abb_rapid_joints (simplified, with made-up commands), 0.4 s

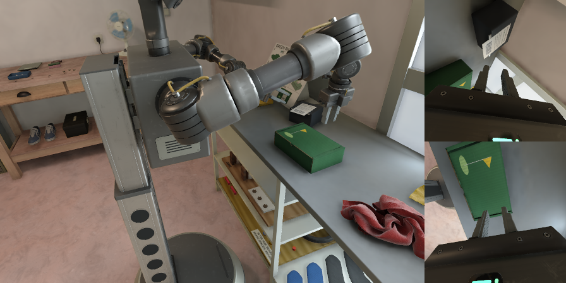R joints 110 7 -116 73 -66 29 62, 607 -75 182, -1 14 -99, 99 11 1, 28. L joints 83 56 -107 124 -8 -46 29, 597 222 152, 82 -33 -47, 54 19 82, 28. Torso joints 724. Base. Camera -10 -798 654, 20 83 -53, 96 -28 -7
T_ROB_R: MoveAbsJ [109.7,7.0,-115.7,73.1,-65.5,28.9,62.4], v10, fine, tool0;
T_ROB_R: g_MoveTo 27.9;
T_ROB_L: MoveAbsJ [83.4,55.8,-106.6,123.6,-8.2,-45.6,29.1], v10, fine, tool0;
T_ROB_L: g_MoveTo 27.8;
Set_torso [724.4];
Set_base [0.0,0.0,0.0];

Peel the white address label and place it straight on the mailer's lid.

T_ROB_R: MoveAbsJ [109.8,6.0,-117.1,69.3,-66.0,31.6,59.7], v40, fine, tool0;
T_ROB_L: MoveAbsJ [81.4,55.5,-106.1,123.8,-5.5,-49.3,30.5], v20, fine, tool0;
T_ROB_L: g_MoveTo 30.8;
